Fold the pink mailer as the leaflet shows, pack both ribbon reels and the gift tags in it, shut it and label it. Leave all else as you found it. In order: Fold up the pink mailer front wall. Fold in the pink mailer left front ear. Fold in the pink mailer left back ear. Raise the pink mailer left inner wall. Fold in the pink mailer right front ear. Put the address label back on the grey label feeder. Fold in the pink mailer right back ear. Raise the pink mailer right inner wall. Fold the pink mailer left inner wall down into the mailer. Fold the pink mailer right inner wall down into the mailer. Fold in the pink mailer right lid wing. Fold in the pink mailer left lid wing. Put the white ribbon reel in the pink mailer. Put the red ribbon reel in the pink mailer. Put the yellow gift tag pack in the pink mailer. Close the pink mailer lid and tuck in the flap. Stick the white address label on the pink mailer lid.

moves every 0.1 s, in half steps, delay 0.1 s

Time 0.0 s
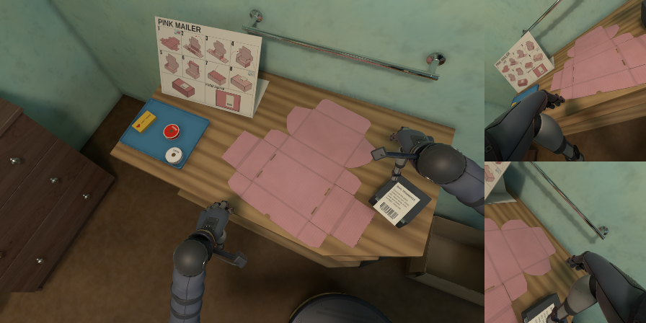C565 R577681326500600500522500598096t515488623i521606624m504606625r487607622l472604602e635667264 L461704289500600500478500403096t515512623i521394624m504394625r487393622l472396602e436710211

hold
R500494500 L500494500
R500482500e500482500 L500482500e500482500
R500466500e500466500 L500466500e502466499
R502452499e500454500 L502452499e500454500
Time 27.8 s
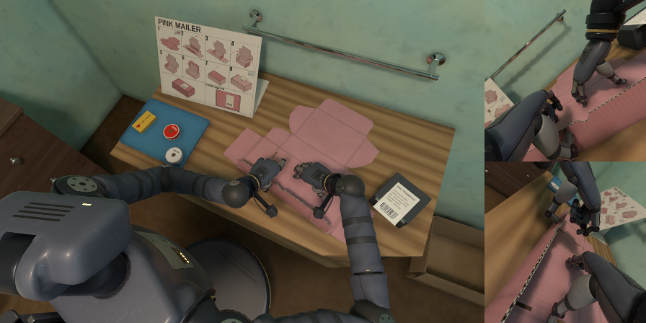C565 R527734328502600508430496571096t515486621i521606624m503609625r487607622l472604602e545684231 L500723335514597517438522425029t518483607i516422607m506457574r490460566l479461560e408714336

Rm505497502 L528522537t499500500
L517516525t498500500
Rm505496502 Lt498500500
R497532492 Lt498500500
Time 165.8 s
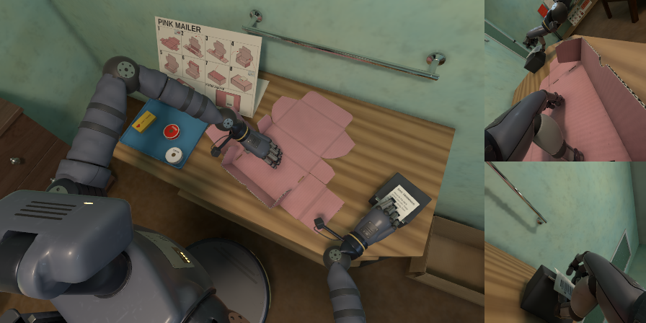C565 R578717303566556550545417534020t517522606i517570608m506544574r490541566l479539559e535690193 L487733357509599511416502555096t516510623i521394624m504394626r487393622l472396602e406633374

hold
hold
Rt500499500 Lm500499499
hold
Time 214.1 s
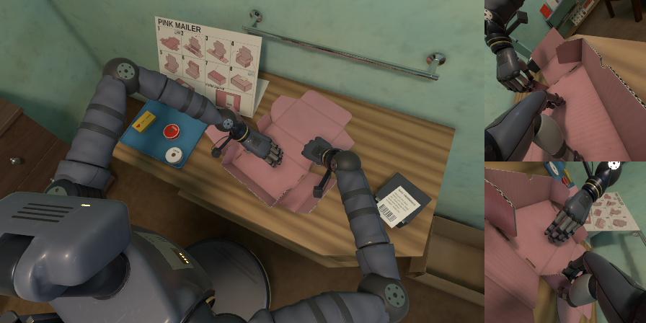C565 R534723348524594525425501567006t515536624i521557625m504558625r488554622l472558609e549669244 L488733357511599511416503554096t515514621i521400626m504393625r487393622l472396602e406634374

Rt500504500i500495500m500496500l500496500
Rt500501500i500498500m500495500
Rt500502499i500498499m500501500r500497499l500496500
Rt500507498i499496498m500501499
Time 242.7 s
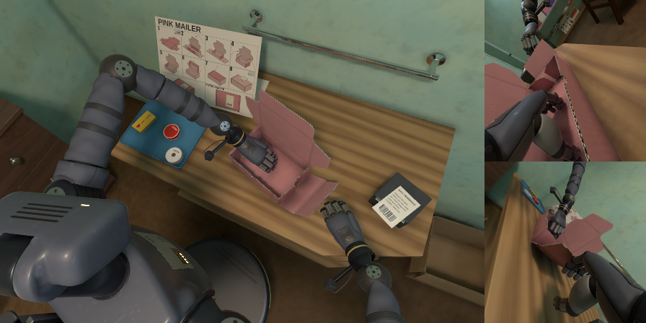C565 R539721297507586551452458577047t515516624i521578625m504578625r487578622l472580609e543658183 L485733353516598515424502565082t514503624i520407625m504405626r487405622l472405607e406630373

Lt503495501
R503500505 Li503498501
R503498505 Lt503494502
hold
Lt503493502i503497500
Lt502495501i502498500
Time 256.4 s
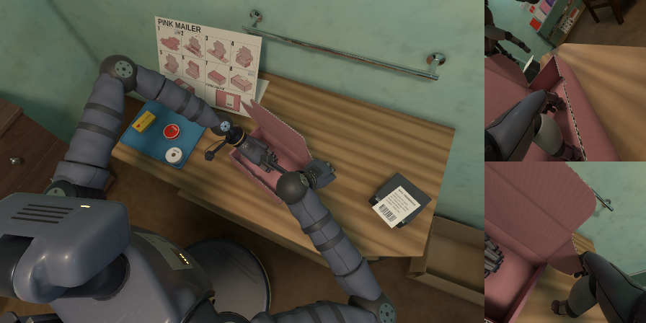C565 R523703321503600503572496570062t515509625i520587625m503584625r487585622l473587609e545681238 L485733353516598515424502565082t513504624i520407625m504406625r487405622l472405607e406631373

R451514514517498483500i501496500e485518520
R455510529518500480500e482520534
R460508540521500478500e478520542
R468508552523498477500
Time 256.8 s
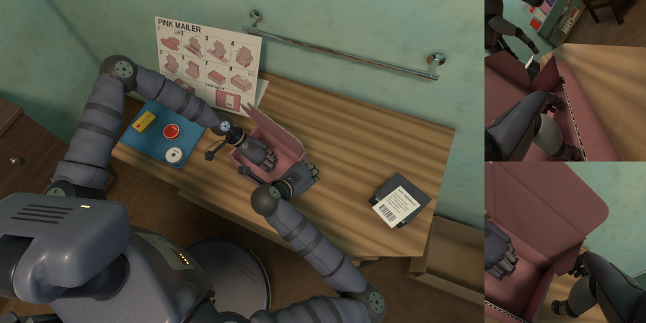C565 R513705325518597518570475567060t515509625i521583625m503584625r487585622l473587609e541686244 L485733353516598515424502565082t513504624i520408625m504406625r487405622l472405607e406631373

R478510559522498475500
R490510563522498475500
R502512562521498478500i501501500
R512514555517500483500
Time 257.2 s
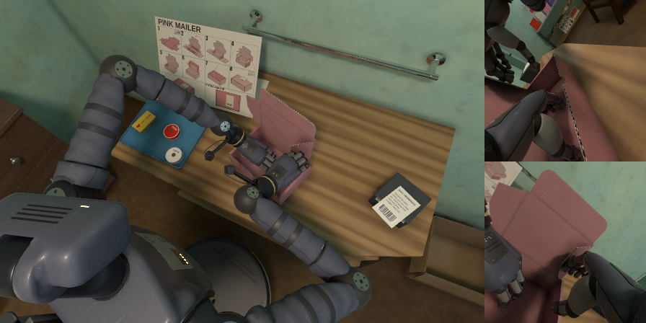C565 R510706337534588533563453562059t515509625i521581625m503584625r487585622l473587609e537690251 L485733353516598515424502565082t513504624i520407625m504406625r487405622l472405607e406631373

R520514550512500486500i501503500e495498513
R521512541509500491500e500494510
R519510531i500503500m501500500
R514508520
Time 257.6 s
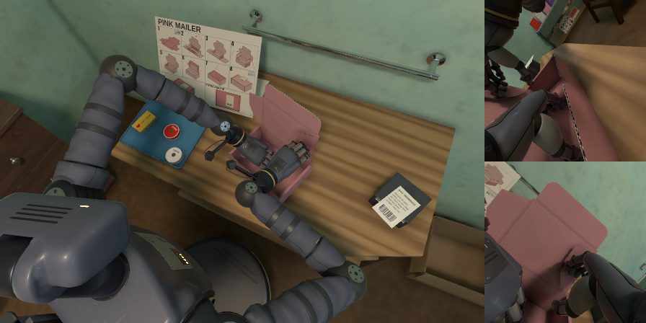C565 R513707344540583539559444558059t515509625i521583625m504584625r487585622l473587609e536689253 L485733353516598515424502565082t513504624i520407625m504406625r487405622l472405607e406631373

Ri500503501
Ri501504501
Ri501505500
R496502491495500503500
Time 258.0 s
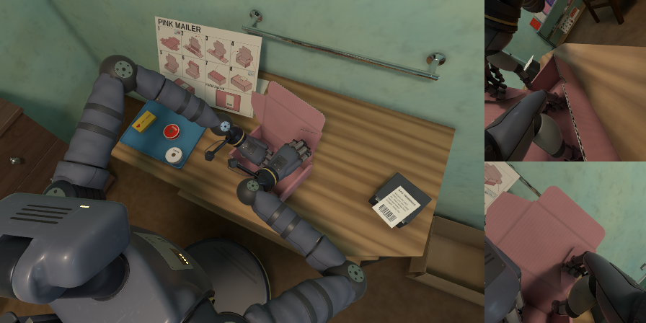C565 R513707345540583539559444558059t515509625i521582626m504584625r487585622l473587609e536689253 L485733353516598515424502565082t513504624i520407625m504406625r487405622l472405607e406631373

R482494464488500511500
R482490439483500517500i500504500
R497494429478500520500e522490465
R521496432476500524500i500501500
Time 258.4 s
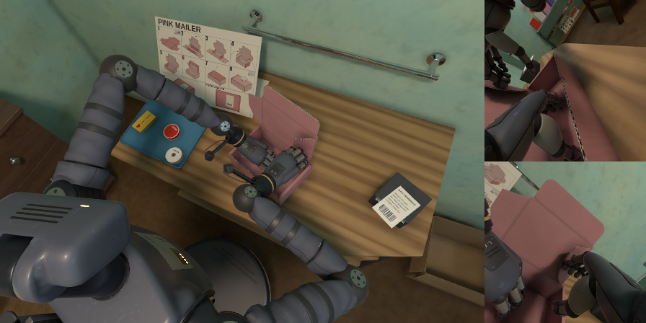C565 R510705333531590531564456563062t515509625i521587626m504584625r487585622l473587609e538689249 L485733353516598515424502565082t513504624i520407625m504406625r487405622l472405607e406630373

R544494445474500526500
R544496465479500519500i500498500
R524498486490500510500i500497500
hold
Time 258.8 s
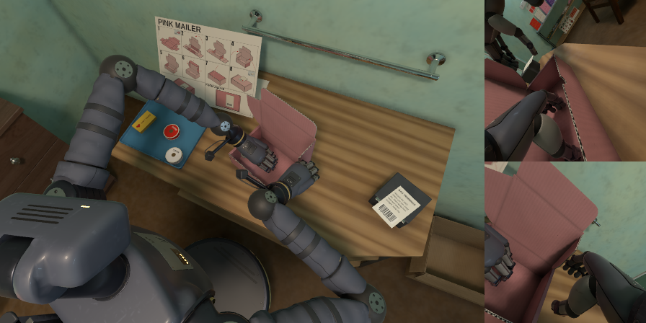C565 R515704323519596519569473568061t515509625i521586626m504584625r487585622l473587609e542686241 L485733353516598515424502565082t513504624i520407625m504406625r487405622l472405607e406631373

R505504507
hold
hold
hold
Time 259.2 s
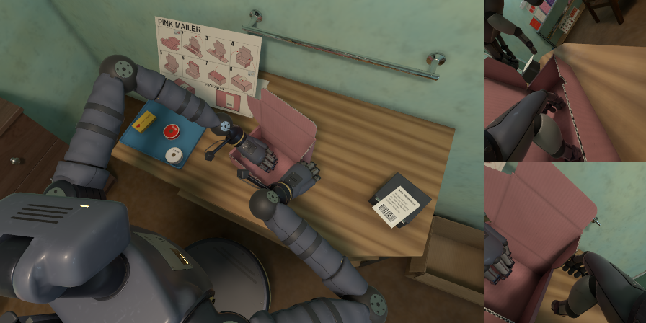C565 R516703323519597519569474568060t515509625i521584626m504584625r487585622l473587609e543685240 L485733353516598515424502565082t513504624i520407625m504406625r487405622l472405607e406630373

L498504504t502497501i501499501
L500466500t502498501i501497501m500498500r500499500l500498499
L504428495t501502500i501497500m500497500r500497500l500497499
R494498495500498500500t500496500i500505500m500505500r500505500l500502500 L494404495499498498500t500497500i500504500m500505500r500504500l500504502
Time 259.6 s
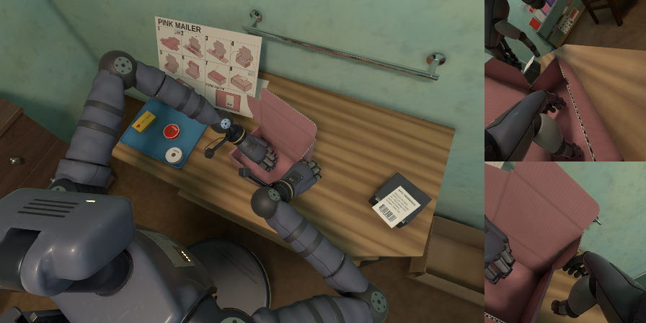C565 R517704324518597518569475568060t515509625i521584626m504584625r487585622l473587609e543685240 L485726353515598514424502565083t515502625i521404626m504404625r487404622l472404607e405623372

R472496478498488497500t500490500i500510500m500510500r500510500l500506498 L475416503491480491500t500490500i500511500m500511500r500511500
R451498468495474493500t500491500 L461438517481462484500t500490500i500511500l500509502
R446500479491460491500l500506498e511486485 L452452526478452479500t500497500i500501500m500501500r500505500l500505501
R454500493490452490500e514476485 L453456528481452479500t501487500i500506500m500503500r500502500l500503500
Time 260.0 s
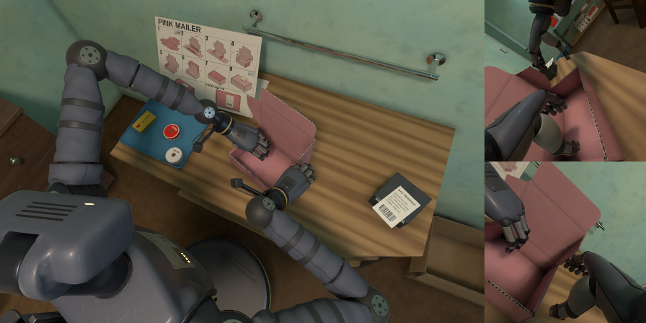C565 R510704320519596518558474577078t515500625i521594626m504593625r487594622l473592608e543685239 L480712355520597509414513550064t515493625i521415626m504414625r487414622l472412609e394617372

R471500503491460491500 L462468519488462486500t500501500i500501500m500501500
R483502507494472495500 L475480513493472493500t500490499i500507499m500505499
R491504511495476496500 L482486513495478496500t500503500i500499500m500501500e459506497
R491504511496478498500 L480488514497480495500e459512497
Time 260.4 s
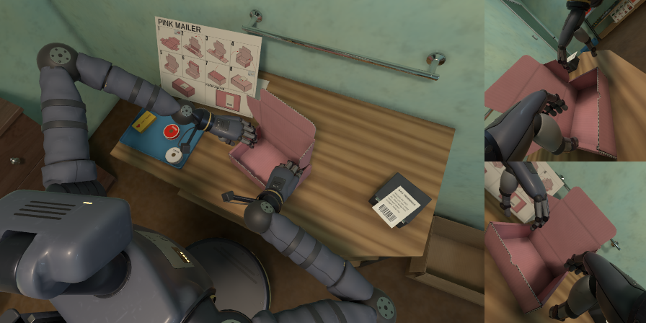C565 R504704321520596518532476592080t515499625i521594626m504594625r487595622l472596607e546681237 L472705359528596507406525522053t515486625i521419625m504417625r487415622l472413609e374617372

R488502514498478497500 L476488514497478495500t500505500e453512496
R483502521495468493500 L466482521495466496500e444514493
R482504530490454490500 L456480531492454499500e430518488
R484508536489446488500 L451480539491446504500e434518485
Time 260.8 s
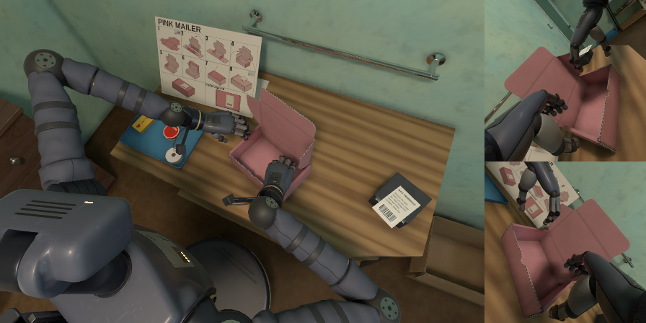C565 R500704325520596518508480598080t515499625i521594626m504594625r487595622l472596607e547677238 L465701364528595511404529498060t515491625i521416626m504416625r487415622l472413609e362620370

R483512539490444490500 L455482541490444510500e448516488
R488520535490444490500 L466482546488446514500e473510492
R493526532490444490500 L476484549487446516500e490506500
R498532528490444490500 L486486554485448520500e510506508
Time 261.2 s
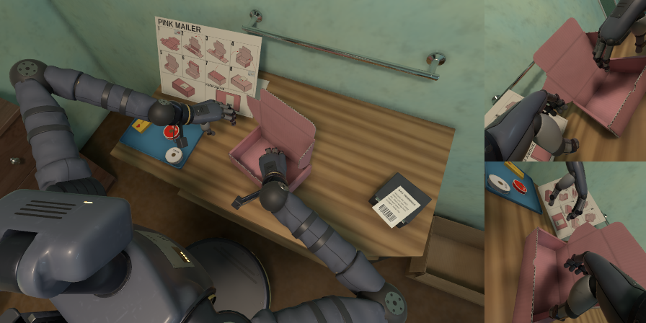C565 R498708333521596519466489593080t515499625i521594626m504594625r487595622l472596607e549672241 L457698374515598511411519457060t515491625i521416626m504416625r487415622l472413609e354623368

R502538523490446490500 L496488557480450521500e529508514
R504554519491456491500 L513494564483460517500e544510518
R508570519495470493500 L532500570486472512500e555510520
R506582513498484497500 L556508566493484507500e573502520
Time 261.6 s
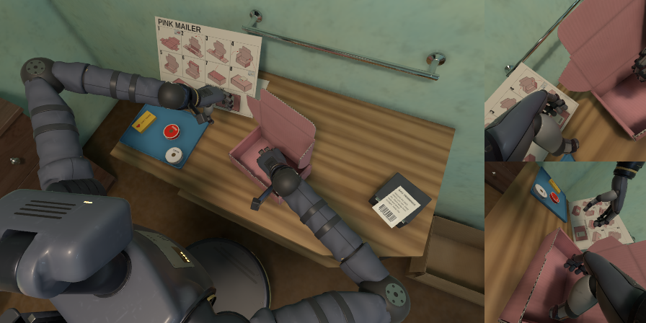C565 R498717337521596520440497580080t515499625i521594626m504594625r487595622l472596607e549669243 L457696385502600502426503433060t515491625i521416626m504416625r487415622l472413609e359624371

R503584505 L577512551e586498518
R500568500 L578510511e582496513
R500546497501500502500 L564506473e565494506
R499532498 L538502466
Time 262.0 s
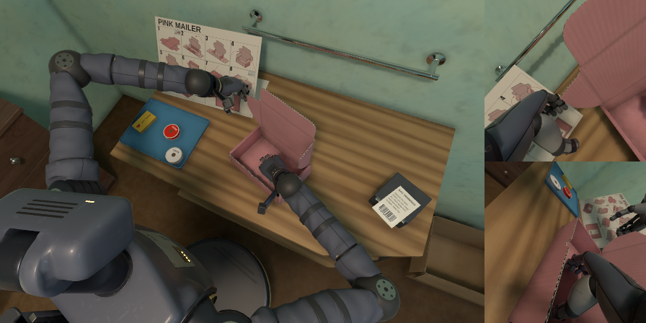C565 R499733339521596521436497577081t515498624i521594626m504594625r487595622l472596607e546676244 L473699390499600499429499430060t515491625i521416626m504416625r487415622l472413609e379624375

R499534496 L513500484
R503536498t502502500
Rt504503501
Rt505505501 L503506505
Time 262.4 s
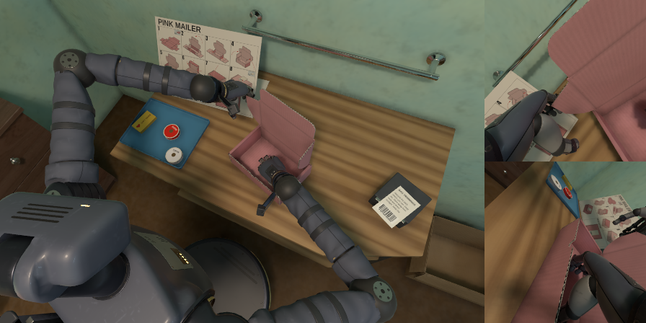C565 R498733339521595522436496577082t511496623i519593625m504594625r487595622l472596607e546677244 L475698388500600500429500430060t515491625i521416626m504416625r487415622l472413609e381624375

Rt506506501i503502500
Ri503503500
Rt507507501
hold
Rt508507502i503502500 L505504507
Rt508508502
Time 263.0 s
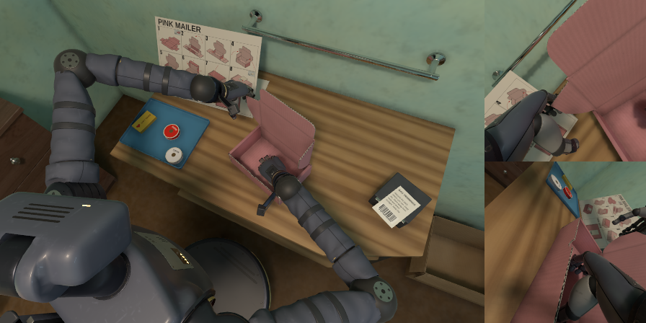C565 R498733338521595522436497577082t512497624i520594625m504594625r487595622l472596607e546677244 L475698388500600500429500430060t515491625i521416626m504416625r487415622l472413609e381624375

Rt508508502i504502500
Rt509509501
hold
Rt509510501i503503500 L499508498
R503540498 L487522485498504501500
R503544498 L475530471
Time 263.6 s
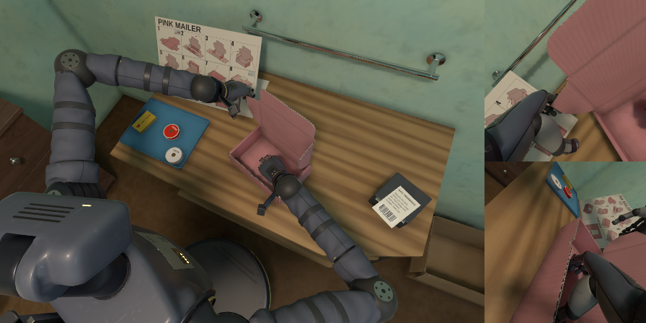C565 R498733339521595522436497577082t514497624i521594625m504594625r487595622l472596607e546677244 L474699387500600500429500430060t515491625i521416626m504416625r487415622l472413609e380625375

Rt509511502 L470524465
L475516461502500496500i501501500
Rt510512502 L484516455509502491500e483508500
L494518453512502486500i501504500
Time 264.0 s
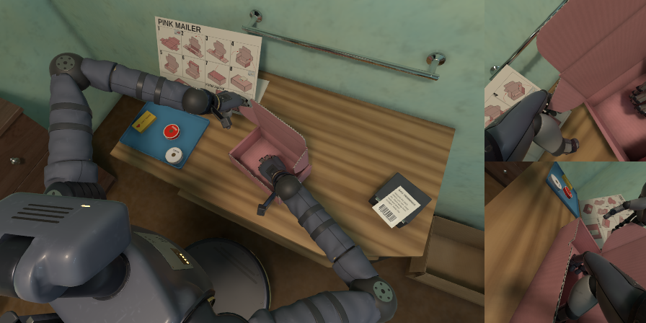C565 R498733339521595522436497577082t514497624i521594625m504594625r487595622l472596607e546677244 L468703378502600502428503431062t515491625i521413626m504416625r487415622l472413609e375627375

Rt510513502 L508514453515500482500i501504500
Rt511514501 L521510456518500480500
L536506460521502478500
L546506465523502477500
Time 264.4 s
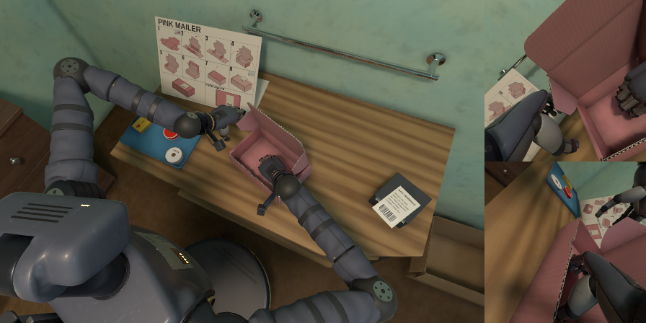C565 R498733339521595522436497576082t514497624i521594625m504594625r487595622l472596607e546677244 L470705369515598514429521432060t515491625i521416625m504416625r487415622l472413609e378634376

Rt511515501 L556508475524502476500e563536507
Ri503503500 L560510488524502476500e564536504
Rt512515502 L560512499521500478500e557540502
Rt512515502 L556514510518500480500e552536498
